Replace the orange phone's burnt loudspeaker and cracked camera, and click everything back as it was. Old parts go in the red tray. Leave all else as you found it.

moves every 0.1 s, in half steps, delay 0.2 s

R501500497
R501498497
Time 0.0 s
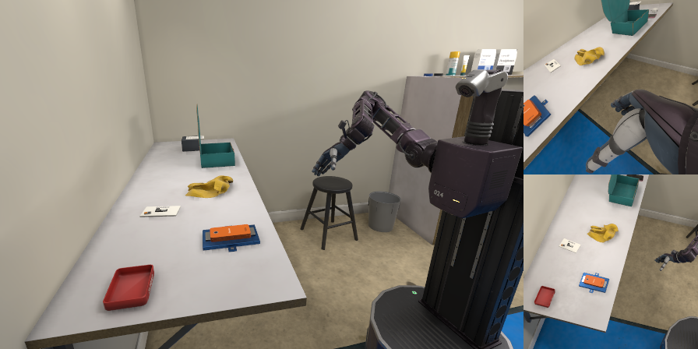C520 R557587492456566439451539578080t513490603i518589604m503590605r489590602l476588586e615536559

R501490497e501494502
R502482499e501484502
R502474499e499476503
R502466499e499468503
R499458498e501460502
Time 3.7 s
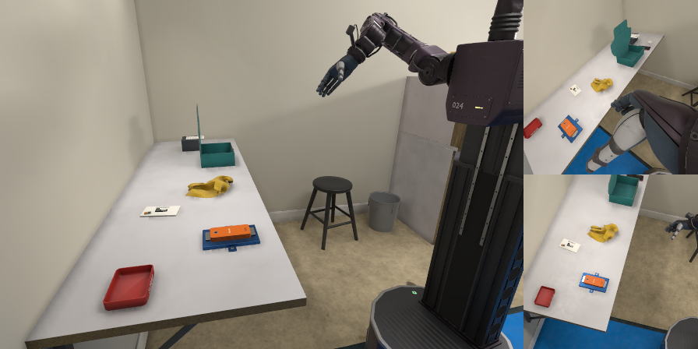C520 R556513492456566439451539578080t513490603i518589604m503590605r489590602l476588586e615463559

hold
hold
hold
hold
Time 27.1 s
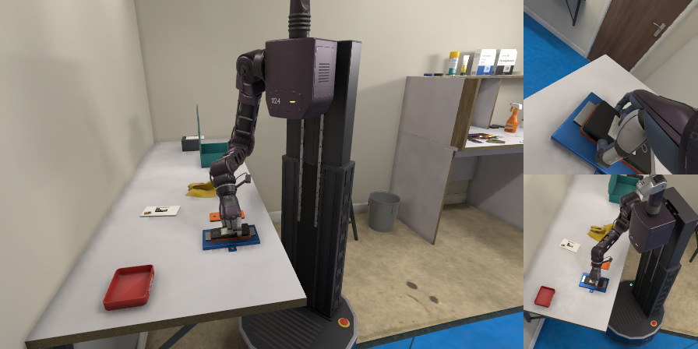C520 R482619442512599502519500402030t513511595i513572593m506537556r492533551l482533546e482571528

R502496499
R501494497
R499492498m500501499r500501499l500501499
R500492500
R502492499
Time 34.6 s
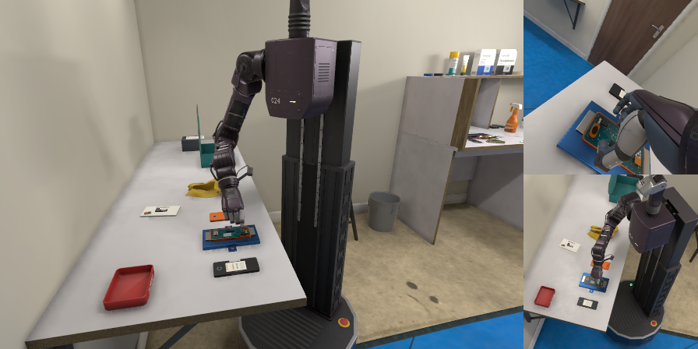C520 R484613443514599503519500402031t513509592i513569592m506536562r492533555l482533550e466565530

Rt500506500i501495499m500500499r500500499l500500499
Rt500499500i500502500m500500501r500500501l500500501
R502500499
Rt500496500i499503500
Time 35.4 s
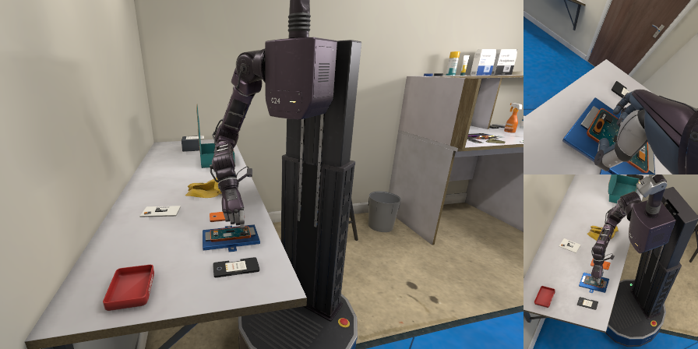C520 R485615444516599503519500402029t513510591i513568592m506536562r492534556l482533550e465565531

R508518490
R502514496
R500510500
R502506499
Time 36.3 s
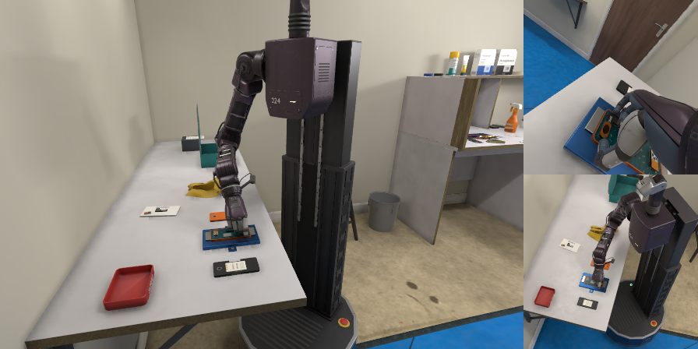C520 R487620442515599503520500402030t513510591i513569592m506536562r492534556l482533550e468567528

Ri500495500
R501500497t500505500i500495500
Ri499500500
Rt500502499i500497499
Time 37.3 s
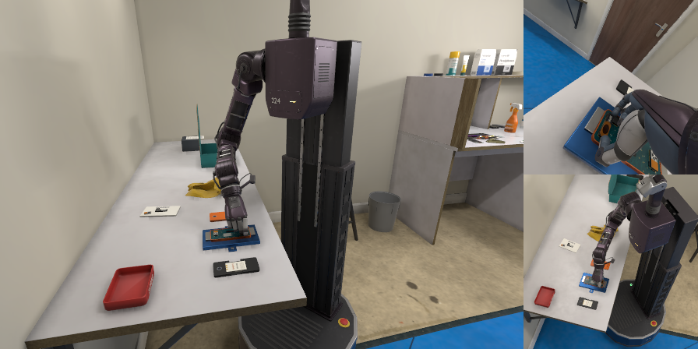C520 R487620442515599504520501402023t514514591i514563591m506536560r492534553l483533549e468567528

Rm500500497r500500498l500500498
hold
R502500499m500500497r500500498l500500498
R502498499
R502496499
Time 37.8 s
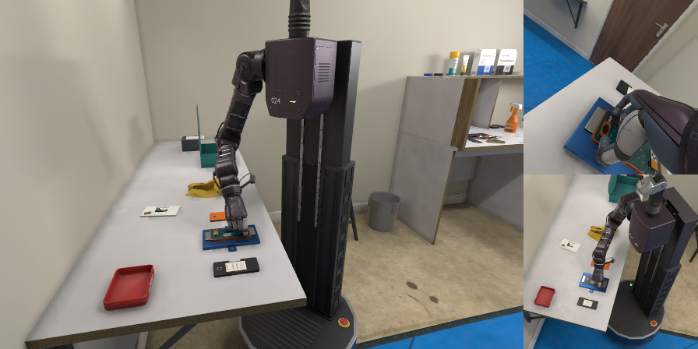C520 R487620442515599504520501402023t513514591i513563591m506536556r492533551l482533546e468567528

R502494499m500501499r500501498l500501499
R502492499
R502492499
R501486497
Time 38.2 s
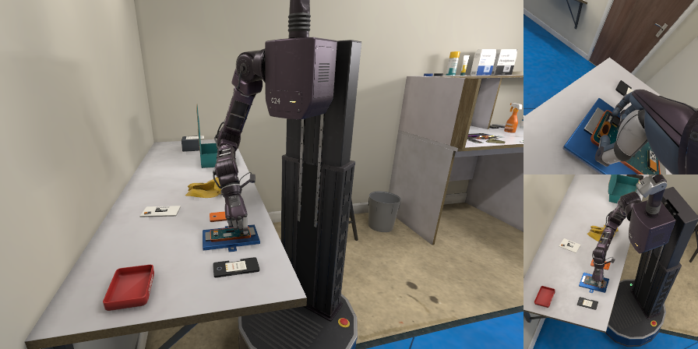C520 R487619442515599504520501402023t513514591i513563592m506537554r492534549l482534544e468567528

R499482498m500501499r499501499l500501499
R500484500
R502488499
hold
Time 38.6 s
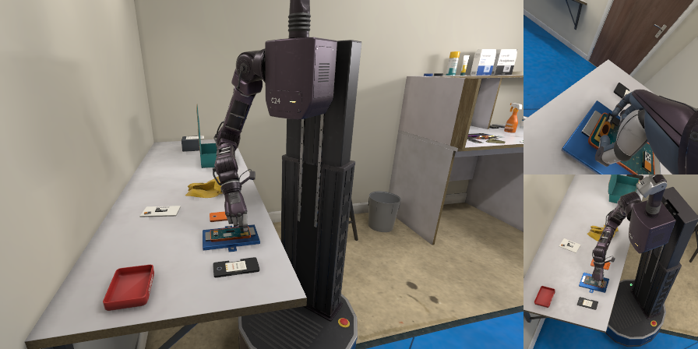C520 R487616442515599503520500402023t513514591i513563592m506538553r492535548l482535543e467567529

hold
hold
R488488488498500501500t501515495i502486495r500501499
R474474476496500505500t501513496i502487496
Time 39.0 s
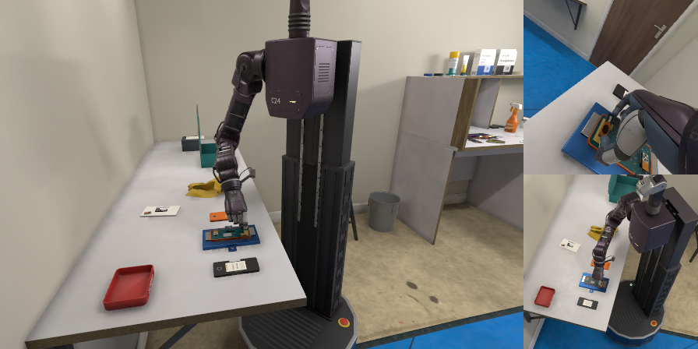C520 R487615442515599503520500402024t513514591i513563592m506538552r491535547l482535543e467567529

R458472462490502511500t501512496i502488496
R450476453484502519500t501511496
R445482449476500526500t501511497i502489496
R446486451474500530500t500510497
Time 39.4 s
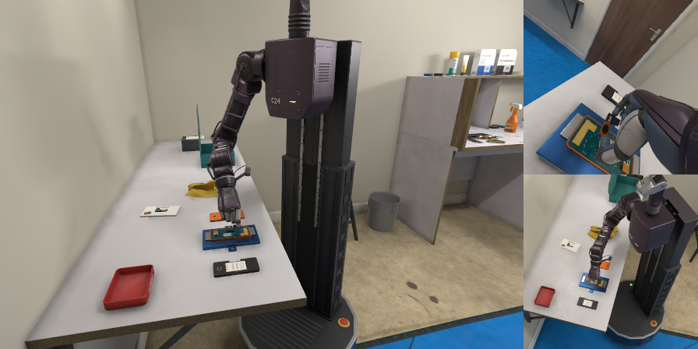C520 R480611437510600498519497402024t514515591i513564592m506538552r491536547l482535543e464566526

R445488452472502531500
R445488452474502530500
R445490452475500532500
R446492451475500532500i501490496
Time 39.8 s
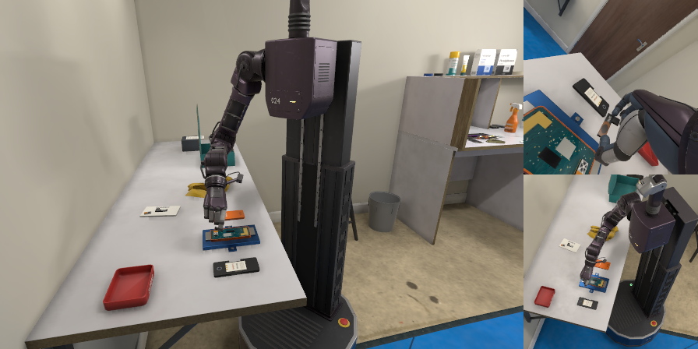C520 R468608426489597480521483404023t514515591i514564592m506538552r491536547l482535543e463567523

R445492449477502531500i501490497
R440492445482504528500
R431498437497506525500
R423504428511506521500
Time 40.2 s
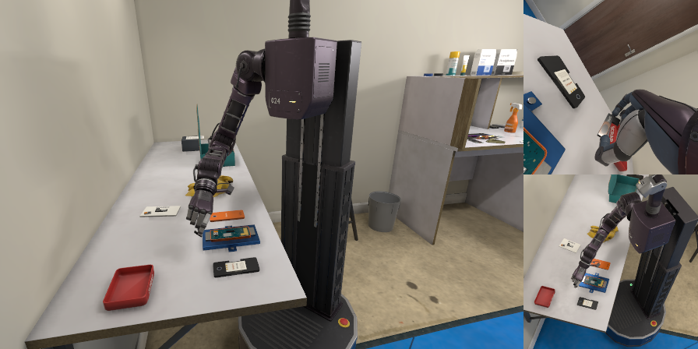C520 R456605415468588465525472407023t514515591i513564592m506538552r491536547l482535543e463568519

R420508423520508518500
R416508420523510519500
R419508421523510519500
R424510427522510517500
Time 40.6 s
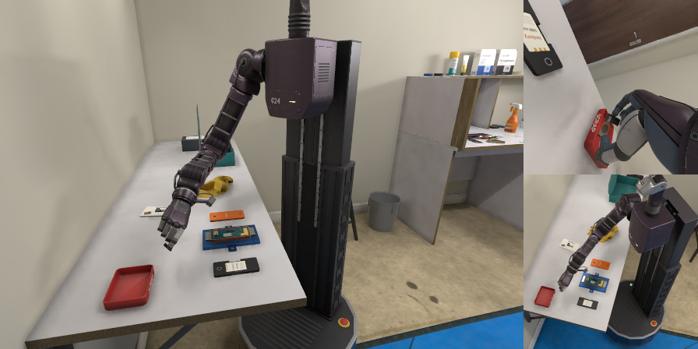C520 R439607401454585474524483404023t514515591i513564592m506538552r491536547l482535543e459567503

R435514439517508513500
R451520455510504508500
R471522471
R482518483
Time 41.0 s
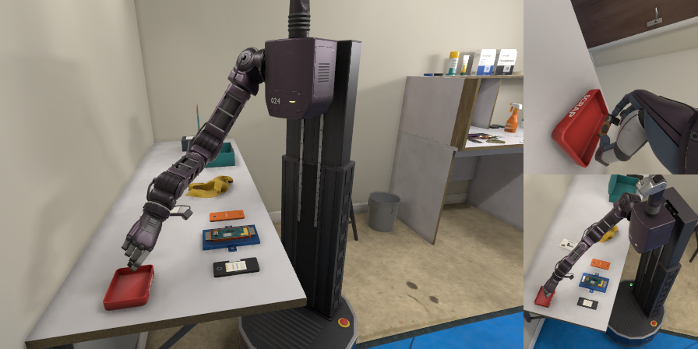C520 R423609388444582488519499402023t514515591i513564592m506538552r491536547l482535543e455561481

hold
R501502497500500500500
hold
hold
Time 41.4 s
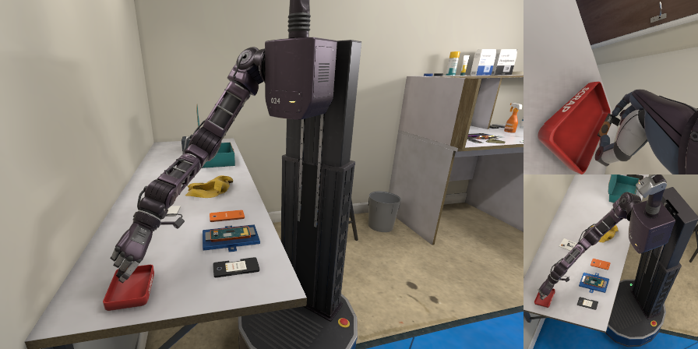C520 R419612384444582489519500402023t514515591i513564592m506538552r491536547l482535543e455558474

hold
hold
hold
R504498502
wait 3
R501508497
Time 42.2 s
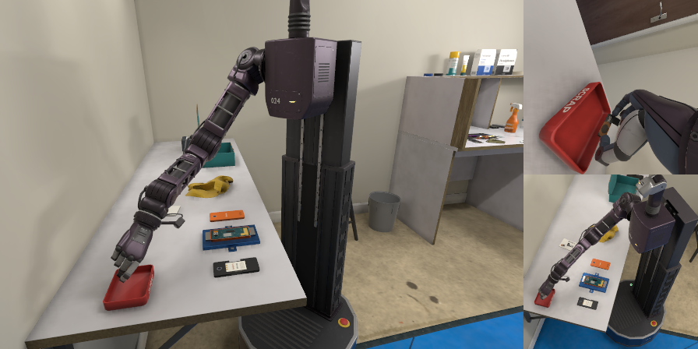C520 R420612385444582489519500402023t514515591i513564592m506538552r491536547l482535543e455558474

R500518496
R499530494
R500536493
R501534494
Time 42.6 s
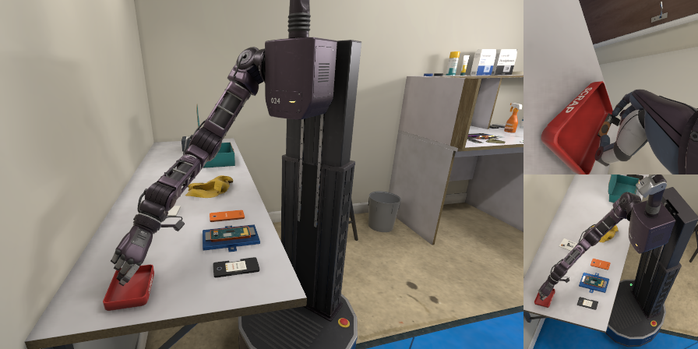C520 R419615384444582489519500402023t514515591i513564592m506538552r491536547l482535543e456558472

R500526496
R501516497
R502510499t500507498i501492497
Rt500502500i500497499
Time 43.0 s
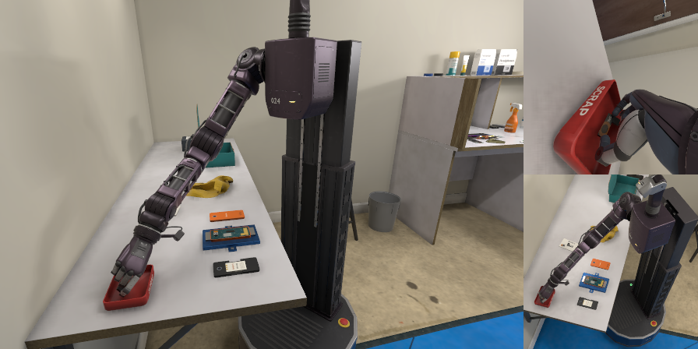C520 R419621383444582489519500402023t514515591i513564592m506538552r491536547l482535543e458556467

R503502501t501499500i500501500
Rt501496500i500503500
Rt500495501i499505500
Ri499505500m500499503r500499502l500499502
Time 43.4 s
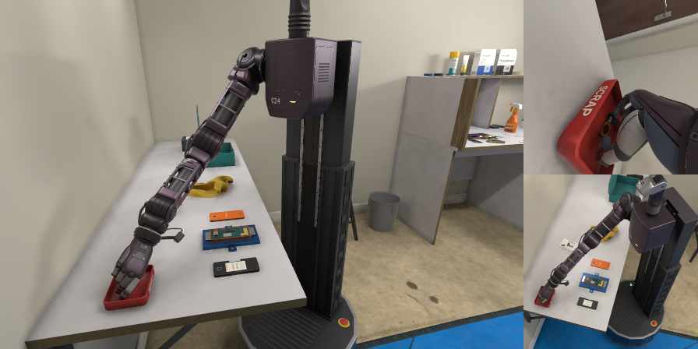C520 R419622383444582489519500402024t513514591i513564592m506538552r491536547l482535543e458556466

Rt500498500m500499505r500499503l501498503
Rr500498506l500498505
Rm500500505r500500504l500499502
Rm500500505r500500502l500500501
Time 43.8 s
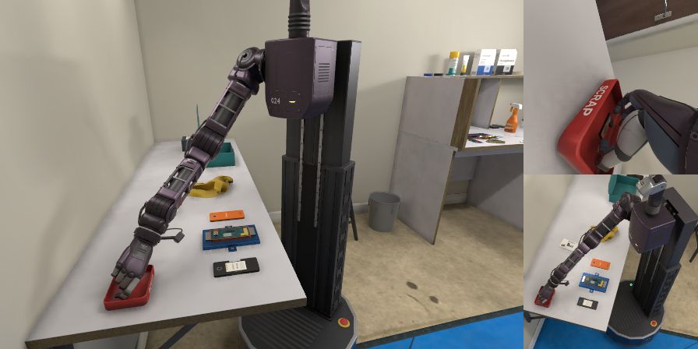C520 R419622383444582489519500402031t513510591i513569592m506537556r491535549l482534545e459556466

R503496501r500500502l501500501
Rm500499503
hold
Rr500500502l500500501
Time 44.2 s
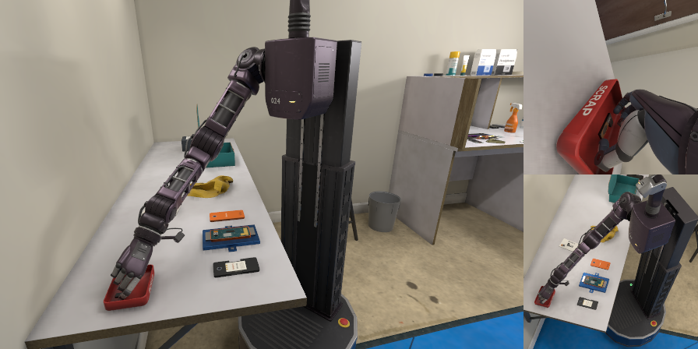C520 R419622383444582489519500402031t513510591i513569592m506537561r492534553l482533547e458556466

Rl500500501
R502496499l500500502
R506486499r500500501
R511472503
R515458509
R513448520503500501500
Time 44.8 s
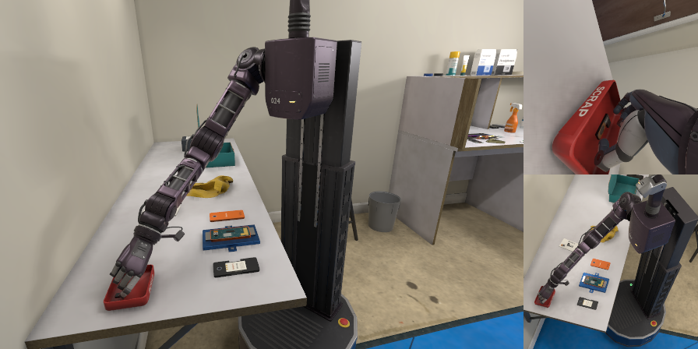C520 R419620383444582489519500402030t513510591i513569592m506536562r492534555l482533550e458556467

R503456547506502499500
R492468575510506496500t500504500i501496500
R483480598512508497500t500505500
R480482609514508496500
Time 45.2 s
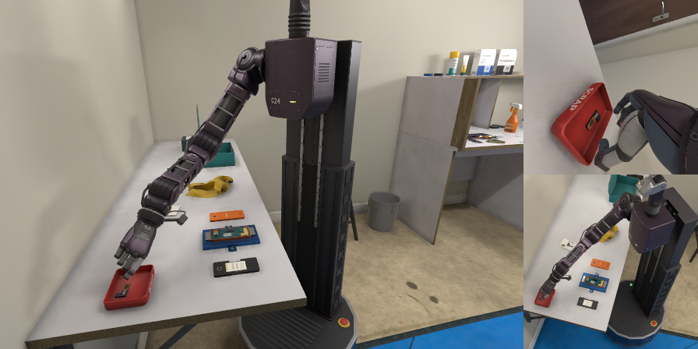C520 R421611390444583492518502402030t513510591i513569592m506536562r492534556l482533550e455560477

R479484611514506496500t500504500i500495500
R478484610514508496500
R478486610514508496500t500499500i500499500
R478486610513508494500t500501499i500497498m500500499r500500499l500500499e481482587
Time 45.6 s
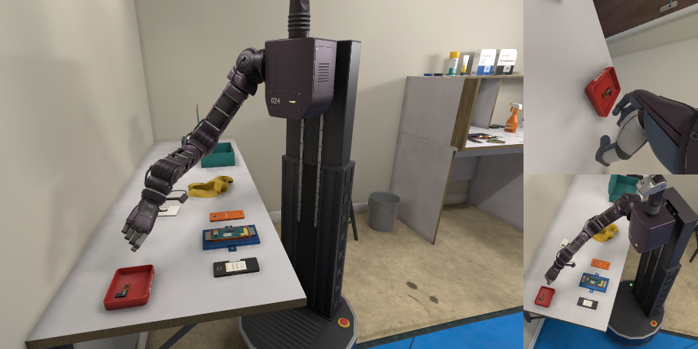C520 R416608412446584502513511401022t513515591i513564592m506536562r492534556l482533550e449561496

R477490608510506489500t500501500i500499500m499500500r500499500l501500500
R477496608508506483500t500501499i500496499r500500499
R476504606502504473500t501501500i500500501r500500501l500500501
R477512603495504465500
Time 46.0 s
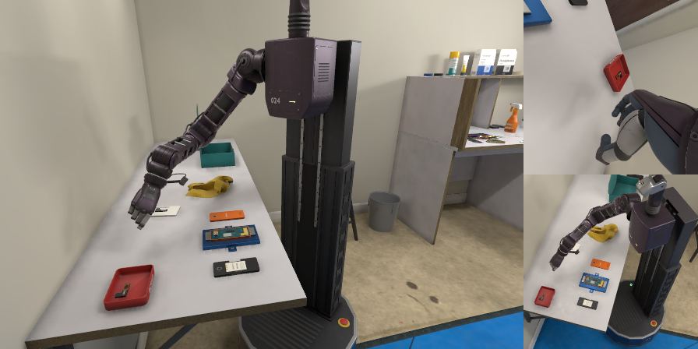C520 R412605435451587511509518402020t513516590i514561591m505536562r492534555l482533550e445557514

R476514602493504462500
R476514602493504462500i500501500
R475512600492504460500
R476514602494504459500e496466540
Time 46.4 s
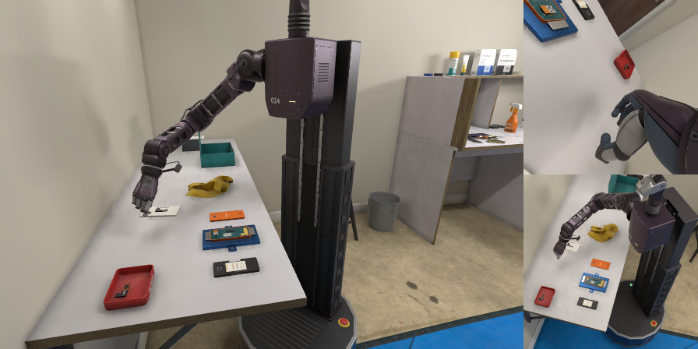C520 R408608456474596510511513401019t514517590i514561592m505536562r492534556l482533550e440546532

R475514600494504459500
R478514598492502460500
R482516577493502469500
R490520556494502478500
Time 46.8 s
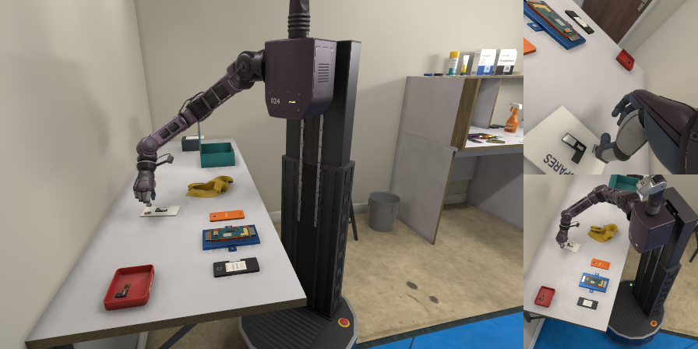C520 R403611478502600505510505401019t514517590i514562592m505536562r492534556l482533550e439538540

R496518528
R502514508500500496500
hold
R502502499
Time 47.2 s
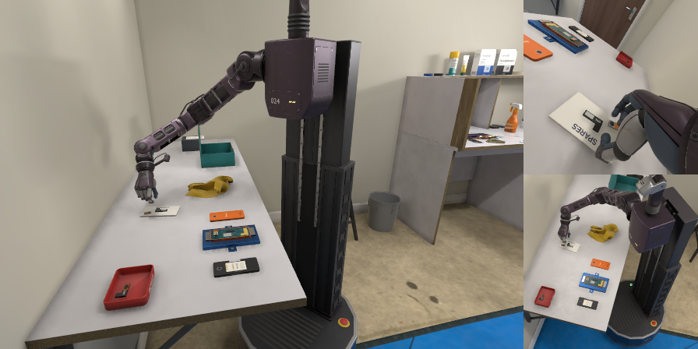C520 R401615488515599501510499400019t514517590i514562592m505536562r492534556l482533550e440541539

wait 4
R501498497
hold
R501500497
hold
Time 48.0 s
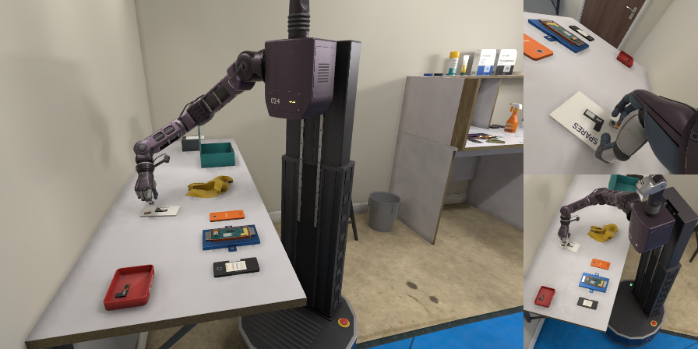C520 R401616488516599501510500400019t514517590i514562592m505536562r492534556l482533550e440541538

hold
hold
R506508494
R509516492
R512524488
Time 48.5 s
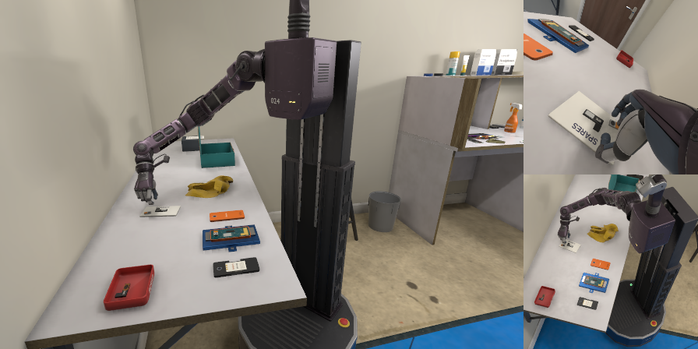C520 R401616487516599501510500400019t514517590i514562592m505536562r492534556l482533550e440542538

R510526489
R508522490
R504516495501500502500
R502510499
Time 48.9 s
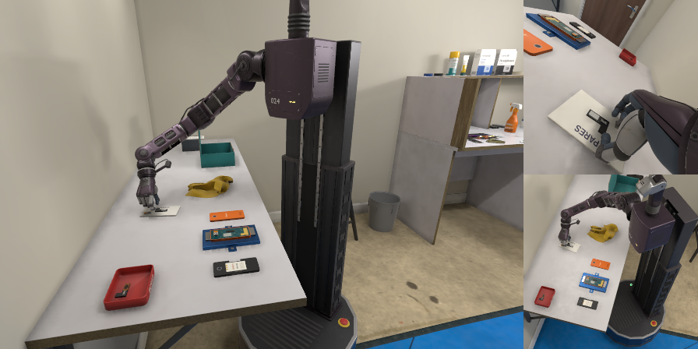C520 R403621485516599501510500400019t514517590i514562592m505536562r492534556l482533550e441545536

R503508501
hold
hold
hold
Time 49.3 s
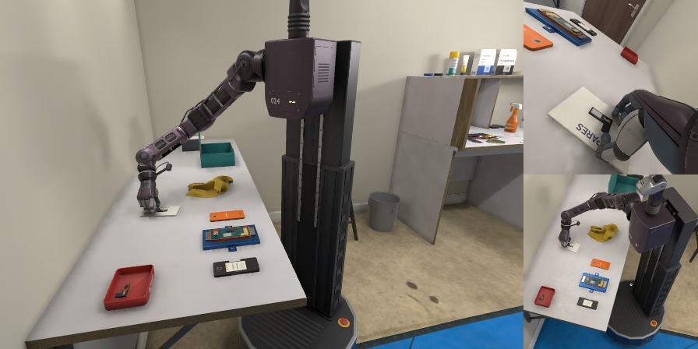C520 R403623485515599501510500400019t514517590i514562592m505536562r492534556l482533550e441546534

Rt500505500i500495500
hold
Ri501495500
Ri501495500
Rt500501500i501495500
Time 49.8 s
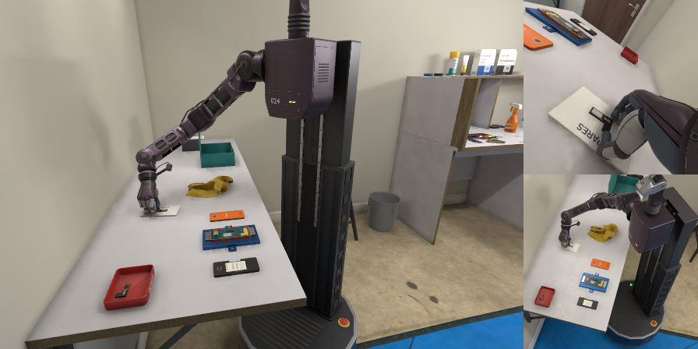C520 R403623485515599502510500400013t514521590i514558592m505536562r492534556l482533550e442546534

Rt500498500i501495500
Rt500499500i500499499r500500499
Rt500503499i500497498m501500499r500500498l501500498
Ri500497498m501500497r500500497
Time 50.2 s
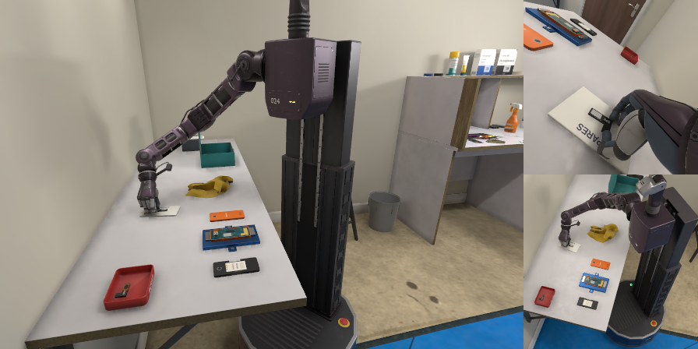C520 R403623485515599502510500400011t514521591i515553592m505536562r492534556l482533550e441546534

Rt500505498i500495498
Ri501494498m500500497r500500498l501500498
Rm500500497r500500498
Rr500500498l500500498
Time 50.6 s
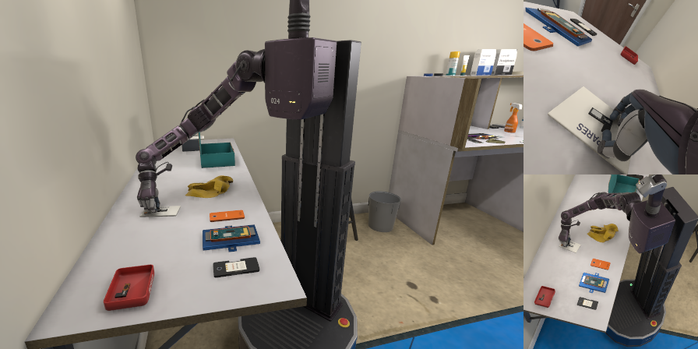C520 R403623485515599502510500400010t514522591i515554592m506536559r492534553l483533548e441546534

Rt500504498m500500497r500500498l500500498
R502496499
R502490499m500500497r500500498l500500498
R502484499
R502480499
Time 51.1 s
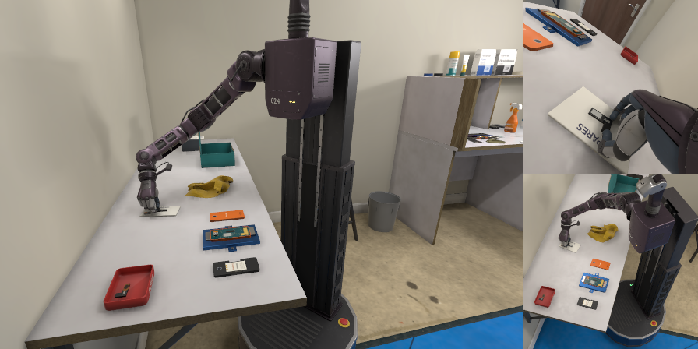C520 R403623485515599502510500400010t514522591i515554592m506536556r492534551l482533546e441546534

R501480497m500501499r500501498l500501499
R501484497
hold
R502498499
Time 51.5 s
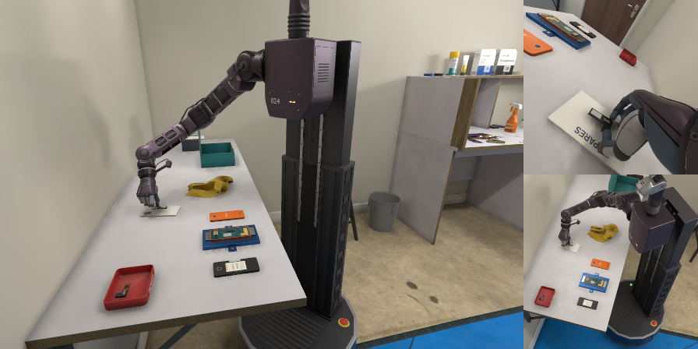C520 R403620485515599502510500400010t514522591i515554592m506536554r492534549l482533544e441544536

Ri501493497m500501499r500501499l500501499
hold
R507492496
R518478491502498499500
R533470482504490500500
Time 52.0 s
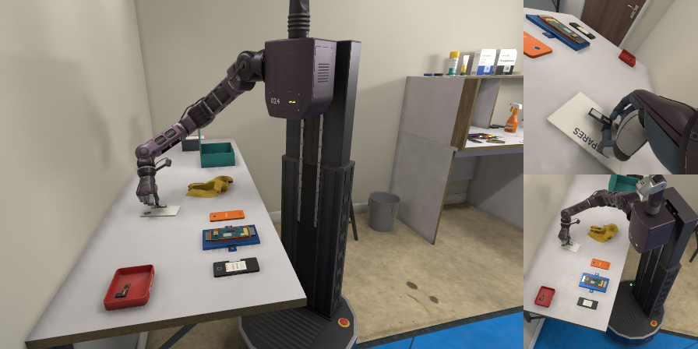C520 R403619485515599502510500400011t514522591i515554592m506538553r492535548l482535543e441544537

R549468472508480502500
R559474466509472504500
R564480463512468504500
R564484463514466503500
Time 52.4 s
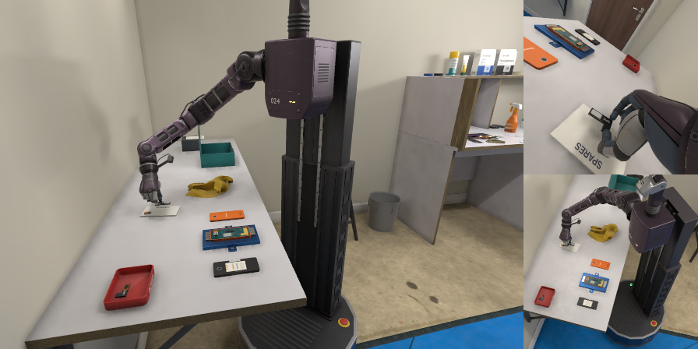C520 R409614482515599505517503401011t514522591i515554592m506538552r492535547l482535543e440540540

R561486462514464503500
R562486464512464504500
R564486463512464504500
R564486463514464503500
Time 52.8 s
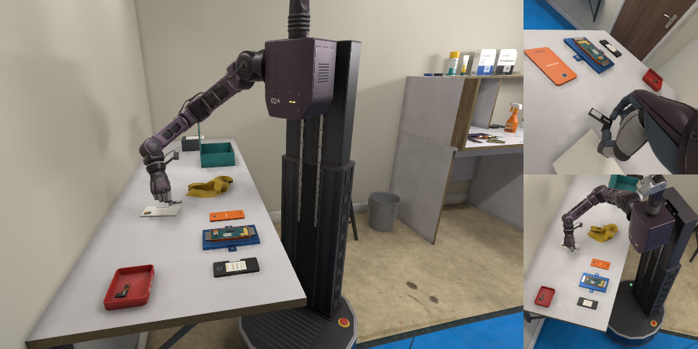C520 R421610475509598518539513409011t514522591i515554592m506538552r492535547l482535543e438539539

R562486464514464503500e489512460
R564486463515464505500e483504454
R564486463515466505500e480500449
R564488463511466503500e480500444
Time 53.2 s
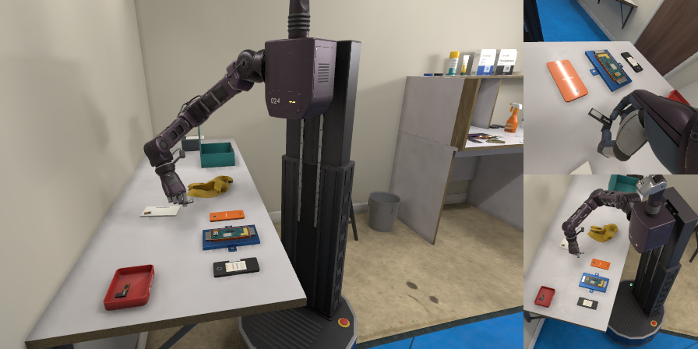C520 R434608468500596528561522424011t514522591i515554592m506538552r492535547l482535543e436541532

R563492466508466498500e482500443
R562498467503466493500e487502445
R563504466498466489500e490502445
R564510467496464486500e493502446
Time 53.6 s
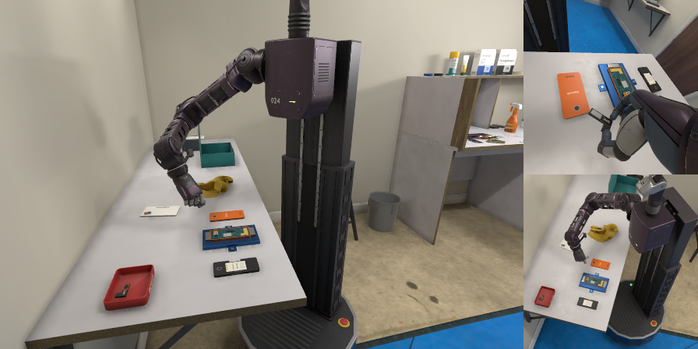C520 R446605461490593534577529443011t514522591i515554592m506538552r492535547l482535543e432541521

R564512467495466484500e496502444
R562512467495466484500e498502443
R562510467492466484500e499502437
R562510467493466485500e502500435
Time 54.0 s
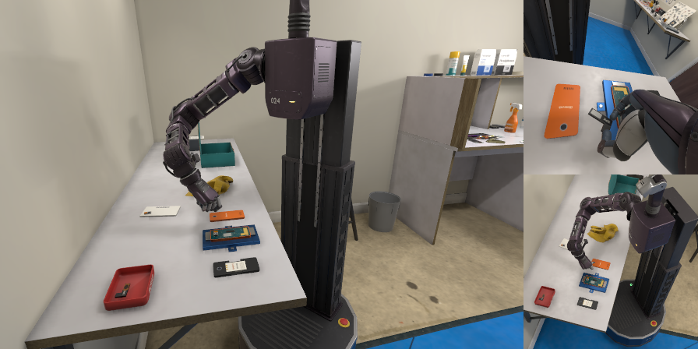C520 R459607454490595530591521463011t514522591i515554592m506538552r492535547l482535543e431542509

R563510466493466485500e508502432
R562512467495466484500e515506432
R562512467495466484500e519506432
R560512468495466484500t498504498r499501499e527510437
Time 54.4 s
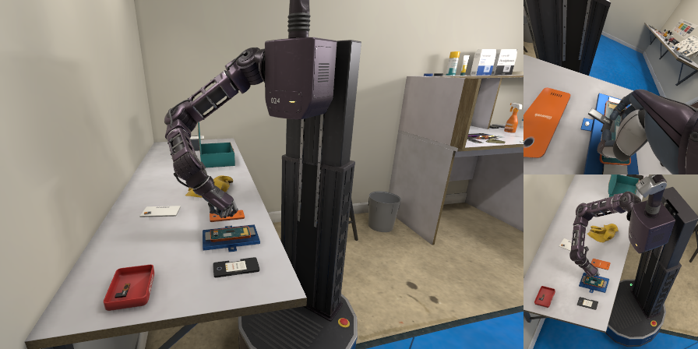C520 R472609447494597524599510486011t514522591i515554592m506538552r492535547l482535543e431542495

R557512470493470485500e526508439
R545516477495476489500e523506450
R527520486497486495500e518506468
R511520495499494498500
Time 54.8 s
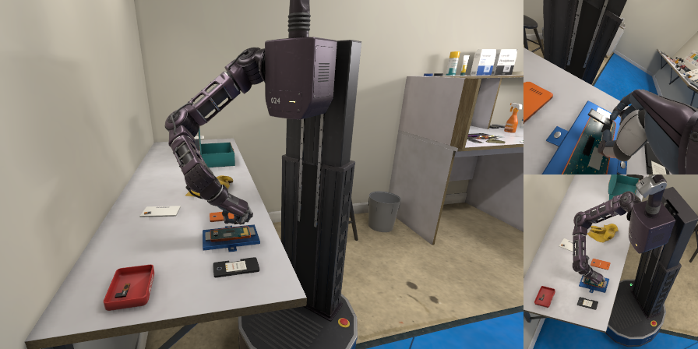C520 R484612440500598519599499510011t513522591i515554592m506538552r491536547l482535543e436544482

R504518500
R503512501
hold
R502500499
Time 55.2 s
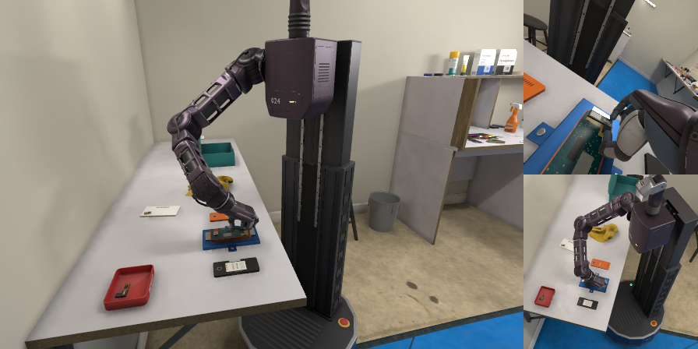C520 R487616438501598518598496517011t513522591i515554592m506538552r491536547l482535543e439546477

hold
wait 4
R503502498503504501500
R503506498506506501500t501504498
R503510498507508500500
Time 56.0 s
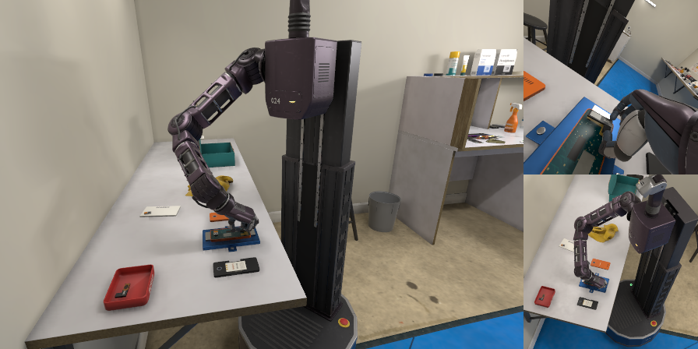C520 R487617438501598518599496517011t513522591i515554592m506538552r491536547l482535543e440546477

R503510498506508501500
R503508498503504501500
Rt500503498i501495498
R503502501t500501499i500498499
